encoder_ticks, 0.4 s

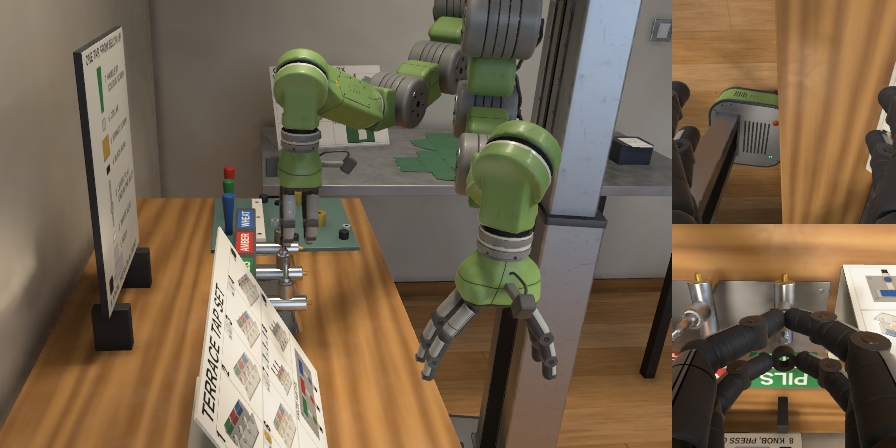R joints -59 42 22 47 124 143 81, 380 300 208, 0 0 -100, -21 98 0, 0, tips 18 -6 146, 18 7 146, -18 16 146, -18 -16 146. L joints 85 -21 83 53 117 152 -141, 115 596 188, 0 0 -100, 99 13 0, 126, tips 18 74 147, 18 -74 147, -18 -74 147, -18 74 147. Torso joints 766. Base. Camera 278 1280 648, 4 -92 -39, -100 -6 4
1378,2527,2296,2582,3455,3677,2964,0,18,-6,146,18,7,146,-18,16,146,-18,-16,146,3017,1807,2993,2647,3375,3776,444,126,18,74,147,18,-74,147,-18,-74,147,-18,74,147,766,0,0,2048

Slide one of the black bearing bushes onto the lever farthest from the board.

1389,2505,2257,2629,3529,3611,3010,0,18,-4,145,18,4,144,-18,12,145,-18,-12,145,3017,1807,2993,2647,3375,3776,444,126,18,74,147,18,-74,147,-18,-74,147,-18,74,147,766,0,0,2048
